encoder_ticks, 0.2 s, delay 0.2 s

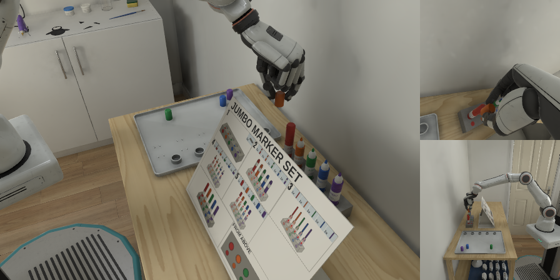R joints 27 33 74 -43 51 37, 710 -392 234, 1 -1 -100, 49 -87 1, 4, tips 17 51 176, 23 90 177, 9 64 88, -14 61 79, -31 59 72. Torso joints 496. Base. Camera 130 -900 715, 44 63 -64, 79 -61 -6
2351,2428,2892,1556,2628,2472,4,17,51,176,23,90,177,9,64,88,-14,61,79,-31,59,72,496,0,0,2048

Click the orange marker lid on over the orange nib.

2421,2512,2818,1609,2570,2405,0,21,71,169,25,71,171,9,64,88,-14,60,80,-31,59,72,496,0,0,2048
